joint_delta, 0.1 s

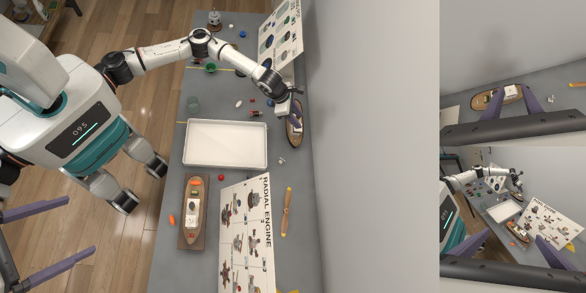R joints 89 49 -29 98 -62 101 -11, 409 -167 433, 19 73 -65, 97 -24 2, 128. L joints 94 62 -90 65 -110 62 34, 654 575 151, 54 27 -80, 44 -90 0, 46. Torso joints 283. Base. Camera 696 -9 1004, -24 32 -92, 79 61 1

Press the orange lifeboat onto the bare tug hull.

L513533510609496528514484 B500500500
